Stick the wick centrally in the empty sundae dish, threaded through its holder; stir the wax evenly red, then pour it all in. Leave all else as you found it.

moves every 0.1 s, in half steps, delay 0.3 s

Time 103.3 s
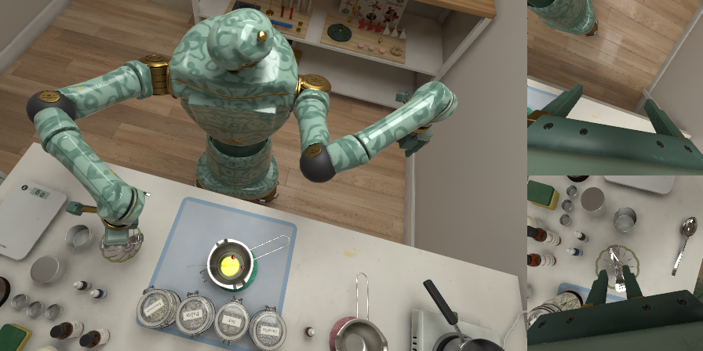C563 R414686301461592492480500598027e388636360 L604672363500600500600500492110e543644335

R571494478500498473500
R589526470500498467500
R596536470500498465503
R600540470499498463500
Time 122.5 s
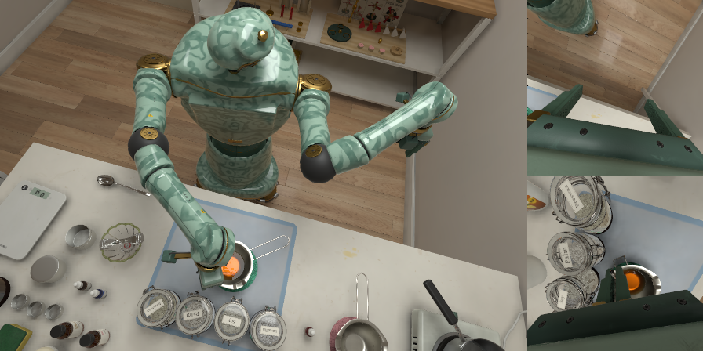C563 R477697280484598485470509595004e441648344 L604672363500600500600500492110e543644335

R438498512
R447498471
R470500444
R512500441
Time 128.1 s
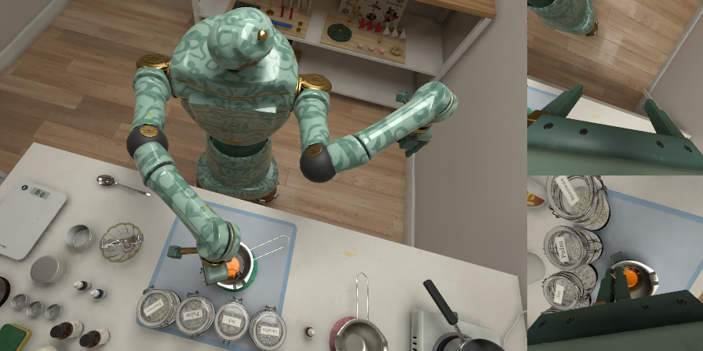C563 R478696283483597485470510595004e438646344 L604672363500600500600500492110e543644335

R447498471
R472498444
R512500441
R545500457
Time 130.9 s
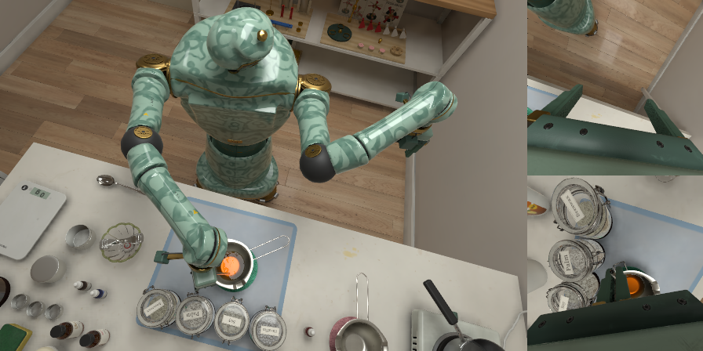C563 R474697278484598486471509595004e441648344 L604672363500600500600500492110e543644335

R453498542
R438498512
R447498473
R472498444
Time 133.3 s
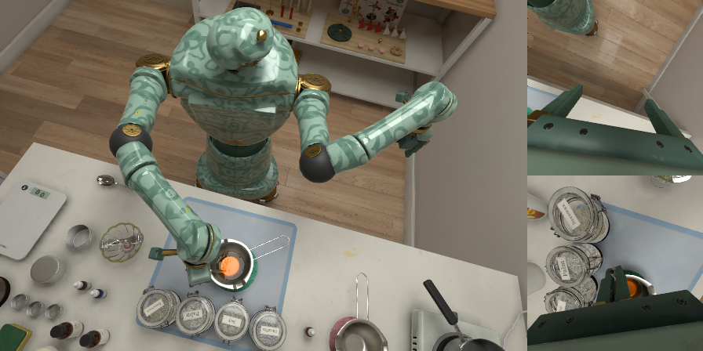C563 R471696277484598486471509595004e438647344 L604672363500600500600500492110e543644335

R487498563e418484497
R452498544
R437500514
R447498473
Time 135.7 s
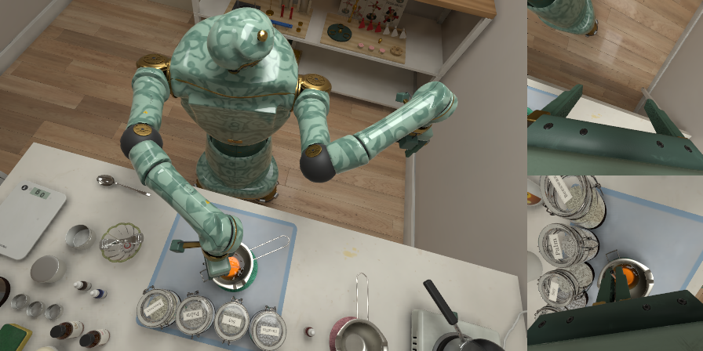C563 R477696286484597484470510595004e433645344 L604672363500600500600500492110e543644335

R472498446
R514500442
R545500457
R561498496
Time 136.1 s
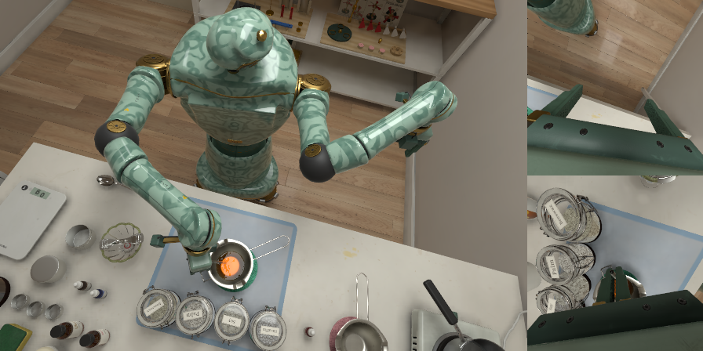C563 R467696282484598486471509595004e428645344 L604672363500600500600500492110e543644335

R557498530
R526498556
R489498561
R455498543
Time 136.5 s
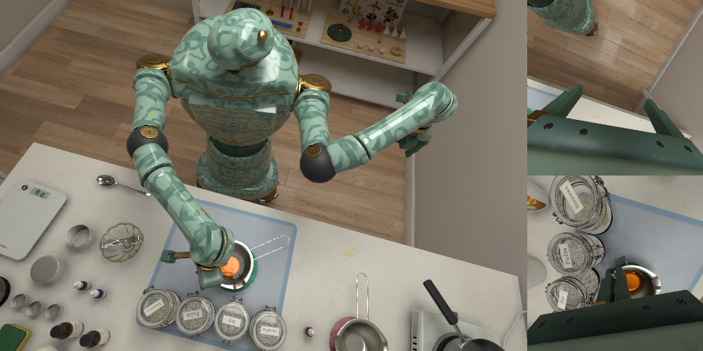C563 R477696280484598485470509595004e441647344 L604672363500600500600500492110e543644335

R437498514
R447498473
R472498444
R512500441
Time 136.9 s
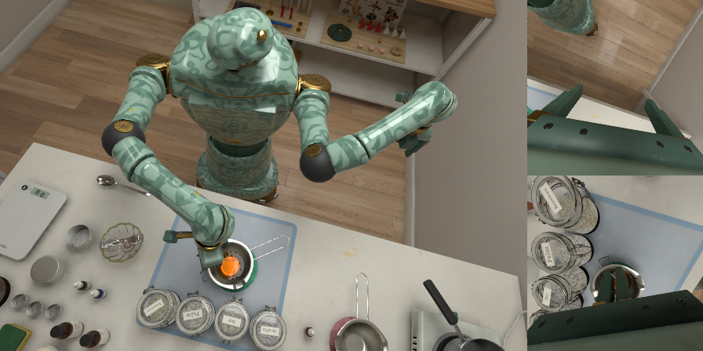C563 R470696288484598485470510595004e426643345 L604672363500600500600500492110e543644335

R547500458
R563498495
R557498530
R524498555
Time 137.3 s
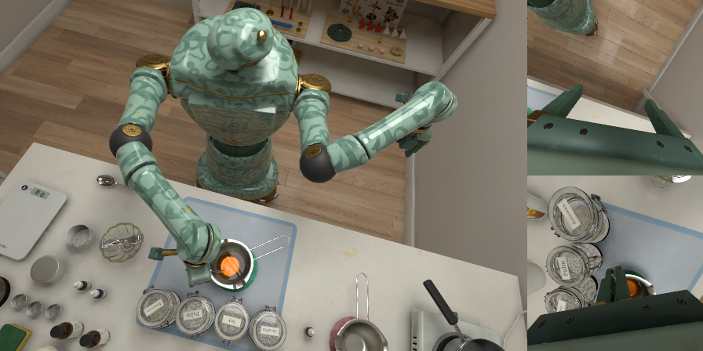C563 R471696277484598486471509595004e438647344 L604672363500600500600500492110e543644335

R487498563
R454498545
R437498514
R447498473
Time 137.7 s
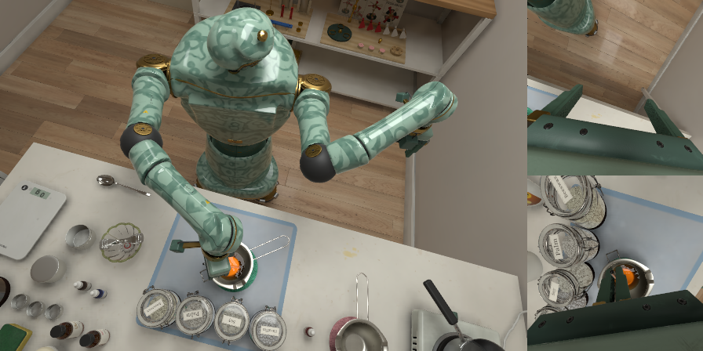C563 R477696286484597484470510595004e433644344 L604672363500600500600500492110e543644335

R472500444
R514500442
R546498455
R561498494
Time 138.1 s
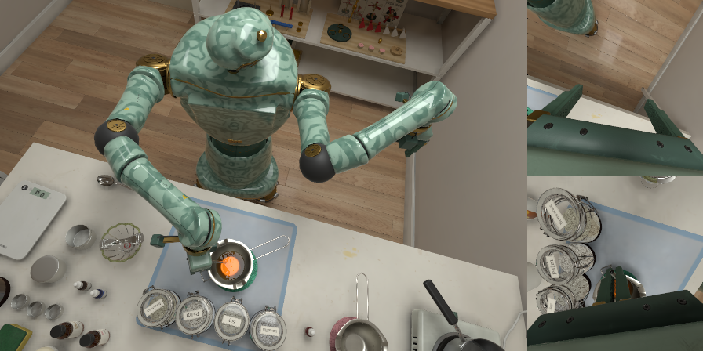C563 R467696282484598486471509595004e428644344 L604672363500600500600500492110e543644335

R557498530
R526498556
R489498563
R452500544
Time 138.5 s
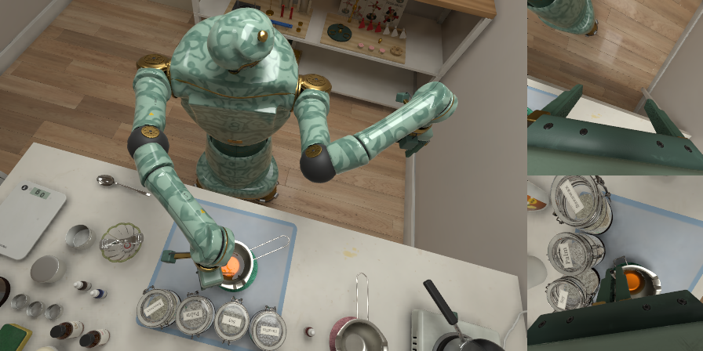C563 R477696280484598485470510595004e441647345 L604672363500600500600500492110e543644335

R437498516
R454500501
hold
hold
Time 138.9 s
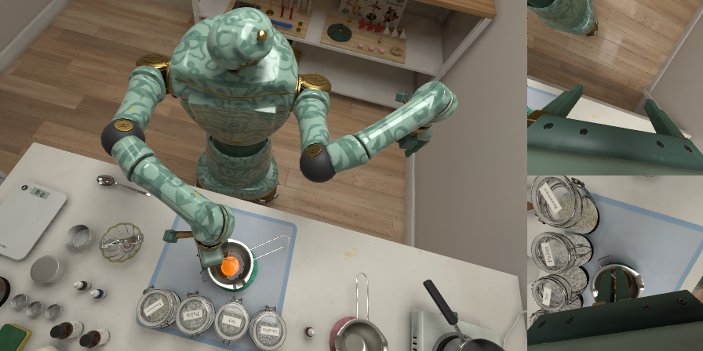C563 R470696288484598485470510595004e426643345 L604672363500600500600500492110e543644335

hold
hold
R503488497 L499490504
R506478491 L500480508
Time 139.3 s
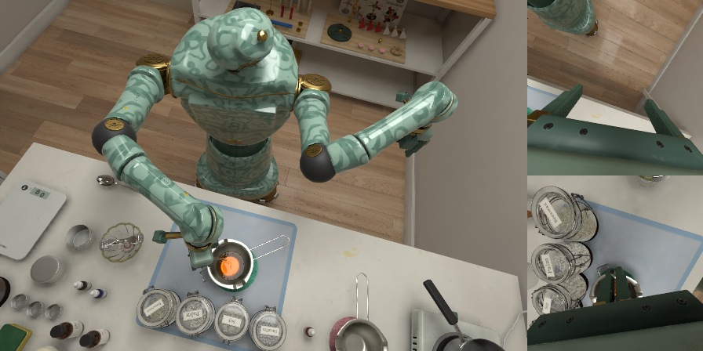C563 R468696288484598485470509595004e424643345 L604672363500600500600500492110e543644335

R510466484 L501466513
R513458480 L502458517
R511448480 L503462515
R510442486 L502474511
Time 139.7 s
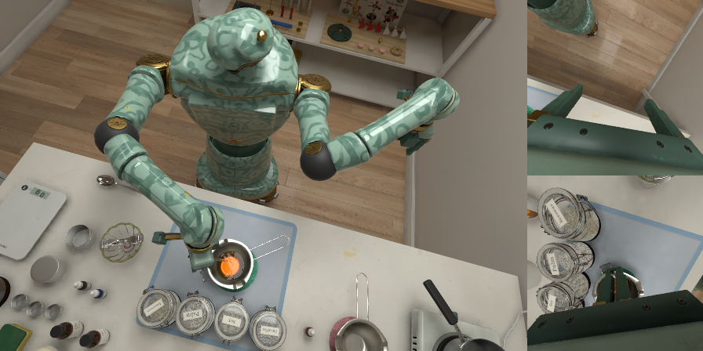C563 R469693286484598486470509595004e427641345 L604668364500600500600500491110e543640336

R504436491
R502432499 L500496502
R501444502
R500464502
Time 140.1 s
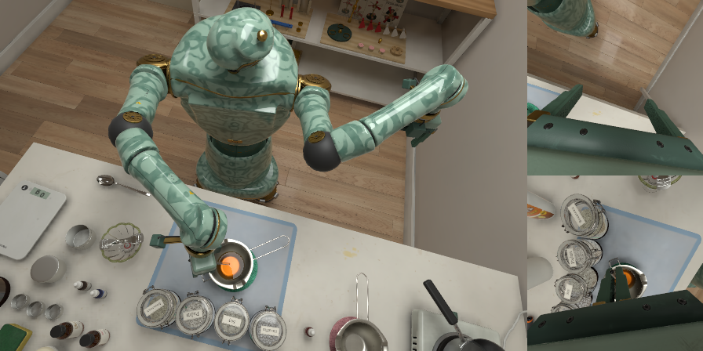C563 R471681282484598485470509595004e436637347 L605663366500600500600500491110e543635338

R500482500 L500498502
hold
R500498502
hold
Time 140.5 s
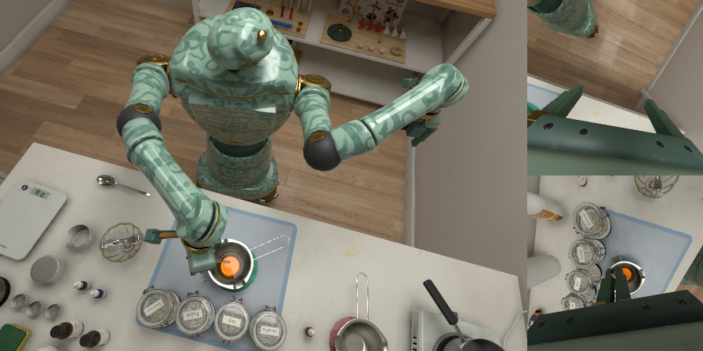C563 R471673282484598485470509595004e440634349 L604663366500600500600500491110e543635338

hold
hold
hold
hold
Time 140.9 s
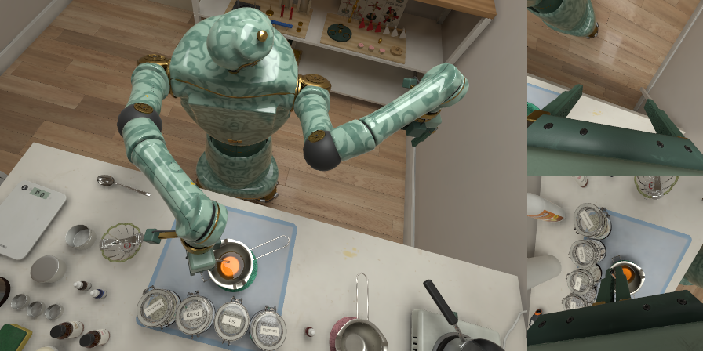C563 R471673282484598485470510595004e440634349 L604663366500600500600500491110e543635338

hold
hold
B499500498
B496498491
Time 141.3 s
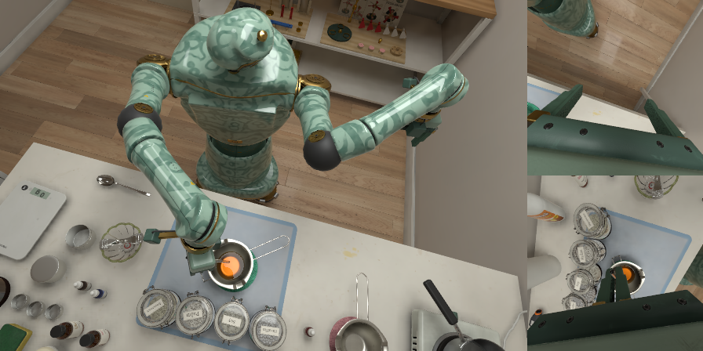C563 R471673282484598485470510595004e440634349 L604663366500600500600500491110e543635338

B492496481
L497496505 B487493471
B482491461
B478490452
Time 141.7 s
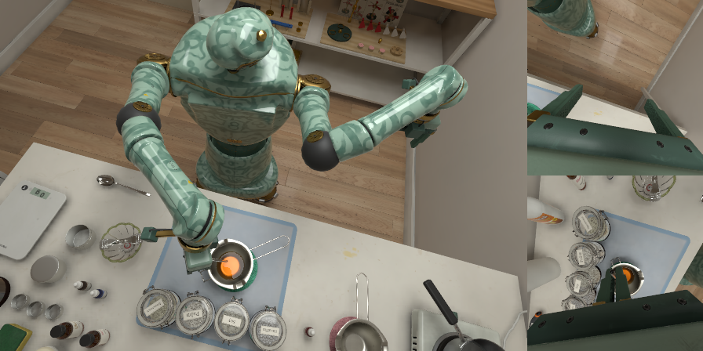C563 R467673285483598486473509596004e437634352 L602663365499600500599501489110e540635339

B474488443
B470486435
B467485428
R499496504 B465485423
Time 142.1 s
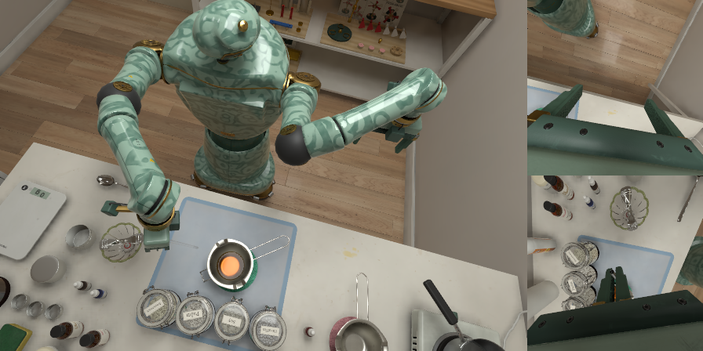C563 R441673298482598488486509599004e421634369 L586663360499600500597501476110e521635343

B463484420
B462483418
B460482415
B461483416
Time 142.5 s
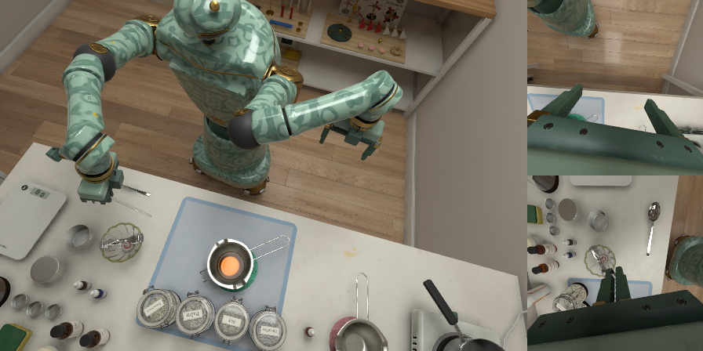C563 R405673328480598492507509599004e400634402 L560663357500600500590500455110e493635354

B461483416
B463484419
B465484423
B467485429
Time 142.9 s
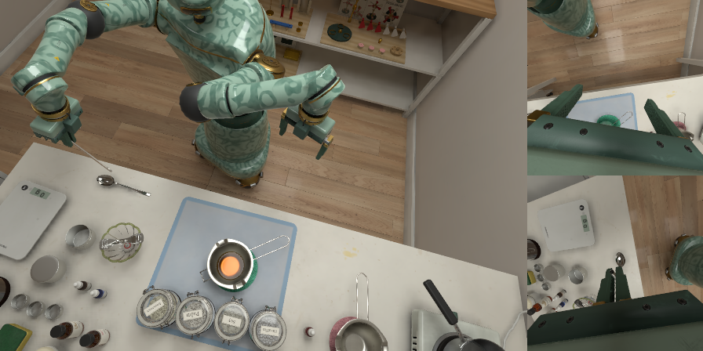C563 R373673370479598497531510595004e386634442 L530662361500600500576500435110e464635374

B470486435
B474488444
B478490452
B482492461
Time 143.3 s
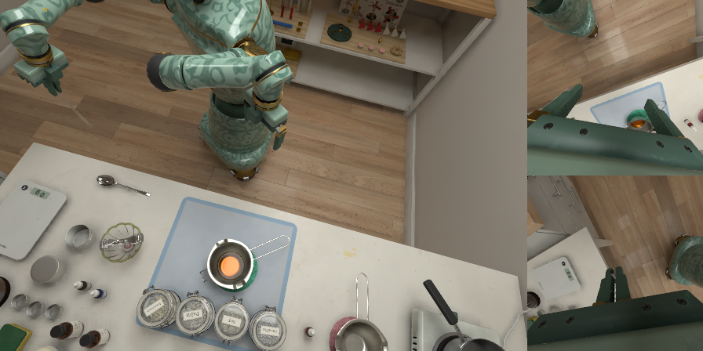C563 R354673411478598502550510586004e382634479 L506662370500600500561500421110e444635396

B487493470
B492495481
B496498491
hold
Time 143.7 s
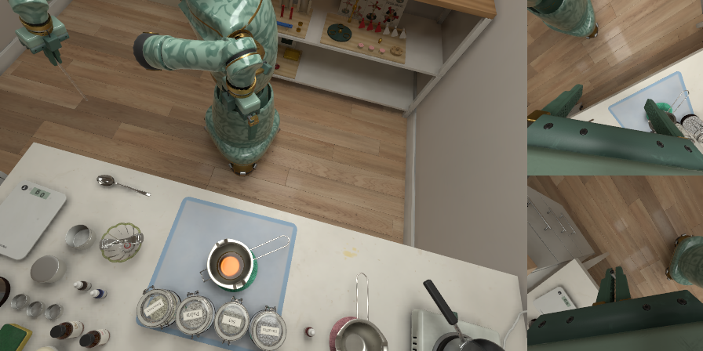C563 R348673436479598504560510579004e383634500 L493662377500600500551500414110e435635410

hold
hold
hold
L503502497500506498500
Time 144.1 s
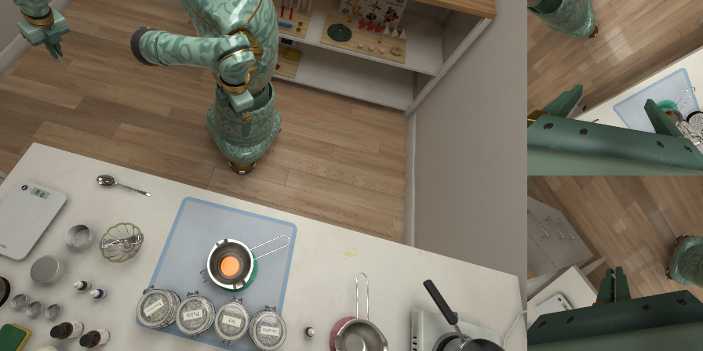C563 R347673439479598505561509578004e384634503 L492663377500600500550500413110e434635412

L506504491501514496500
L511508482502522492500
L514512477502530490500
L515514473503536488500
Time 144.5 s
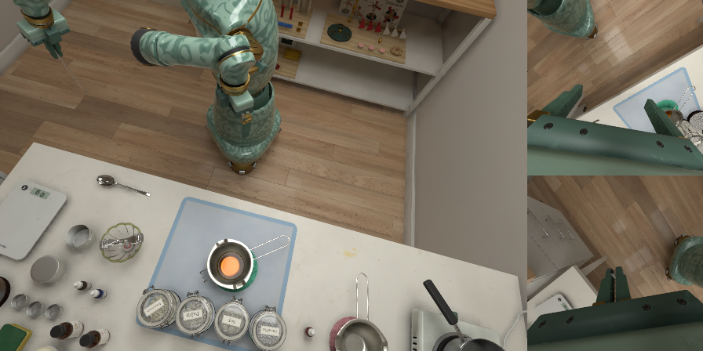C563 R347673439479598505561510578004e384634503 L492663377501600501546500411110e434635411

L515514473503538486500
L515512473501538486500
L515512471501538486500
L515514471501536488500
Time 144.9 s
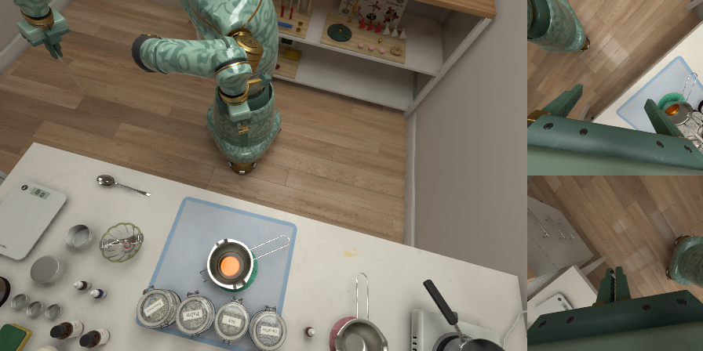C563 R347673439479598505561510578004e384634503 L495666371509600502523500403110e434638408

L515514471501536488500
L515514471499538487500
L513512470497538487500
L514512468495538488500
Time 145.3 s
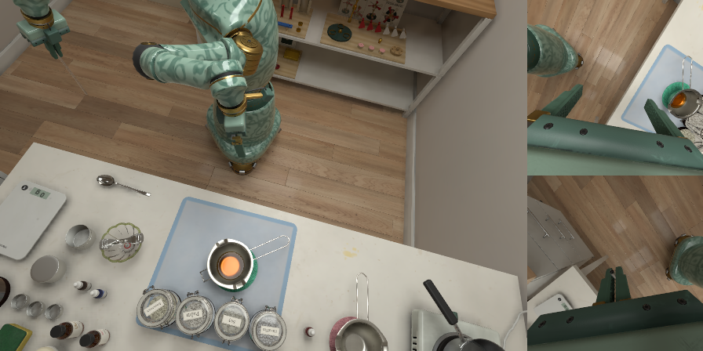C563 R347673439479598505561510578004e384634503 L498669365519598499496500400110e434642406

L514514468495538488500
L514514468495536488500
L514512468495536486500
L514512468495536488500
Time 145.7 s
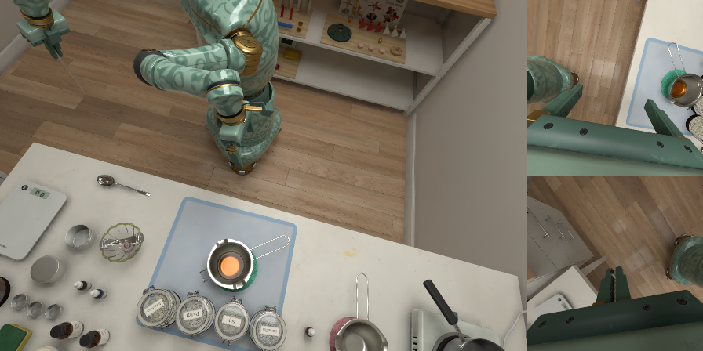C563 R347673439479598505561510578004e384634503 L501672358526596491469499405110e434647405

L512512468493538488500
L512512468492538490500
L512512468490538489500
L512512466490538491500
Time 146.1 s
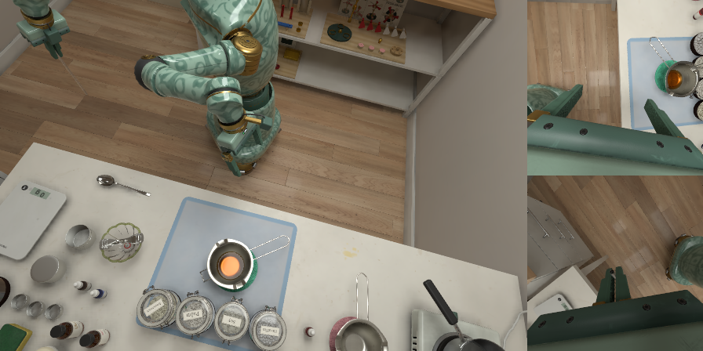C563 R347673439479598505561510578004e384634503 L504675351530593480445500417110e433651403

L510512467489536493500
L510512467489536493500
L510512467487538493500
L510512467487536493500
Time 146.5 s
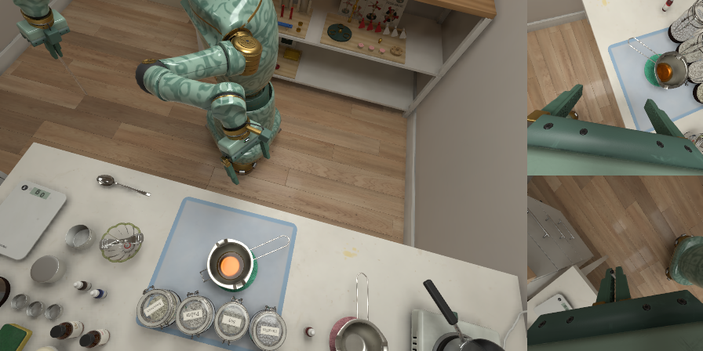C563 R347673439479598505561510578004e384634503 L506678344529590466425499434110e434652402

L508512467487536493500
L508512467487538493500
L507510469489538495500
L507510469488538497500
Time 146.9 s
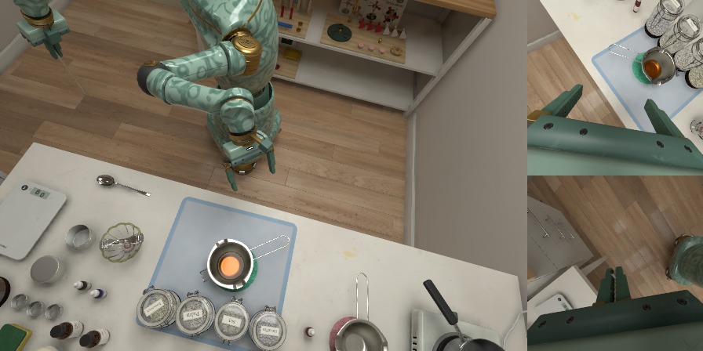C563 R347673439479598505561510578004e384634503 L508680337522585452410499457110e435652400

L506510468486538499500
L506512468485536501500
L506512468485536501500
L506510468485538501500
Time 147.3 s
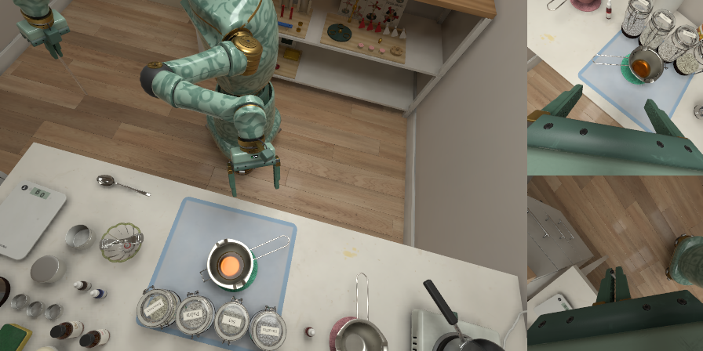C563 R347673439479598505561510578004e384634503 L509683330510580440401500483110e440648396

L507510471485538501497
L507510471487538501500
L505510472487538501488
L505510472487538503500
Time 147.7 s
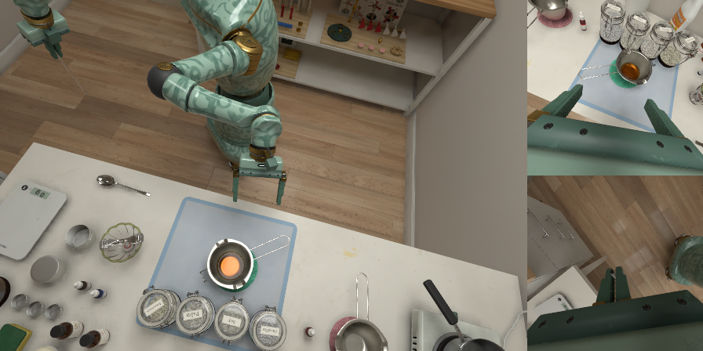C563 R347673439479598505561510578004e384634503 L510686323492573433400499510107e448643390

L505510472486538505489
L507510473488536507500e581466472
L506510475488536507488e580474474
L506510475488538507500
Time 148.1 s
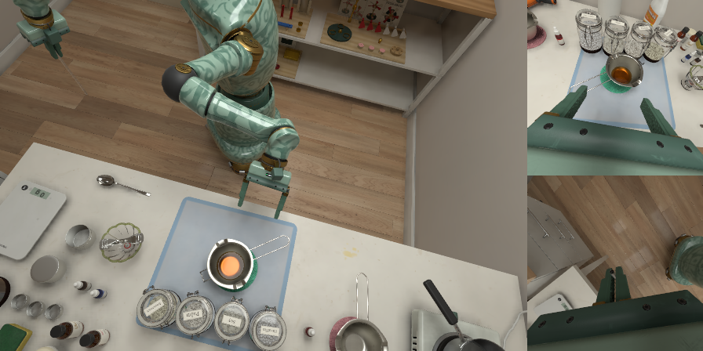C563 R347673439479598505561510578004e384634503 L511689317472567431407499537084e461637384

L506510475488538505488
L506512475490538506500
L508512473490536506500
L509516469495538505500
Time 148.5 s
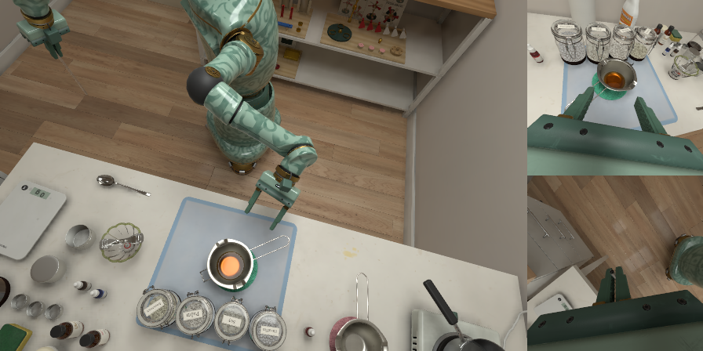C563 R347673439479598505561510578004e384634503 L512691312451560436420499560060e478634379

L512520466497538503500
L513522464498538501500
L513520464498534500500
L511516472500526500500
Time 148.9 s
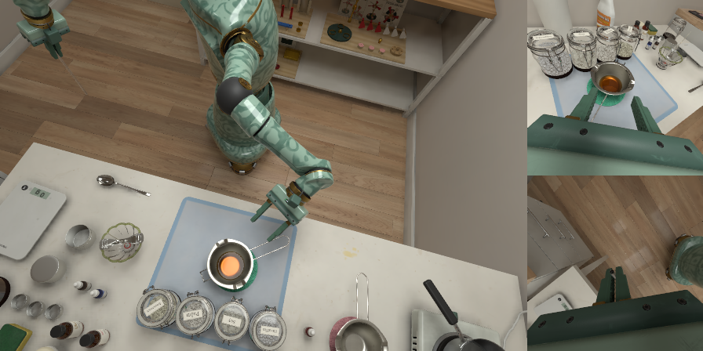C563 R347673439479598505561510578004e384634503 L513695305433555450440499580060e496639374

L508510483500516500500
L506504493500508500500
L502500499
hold
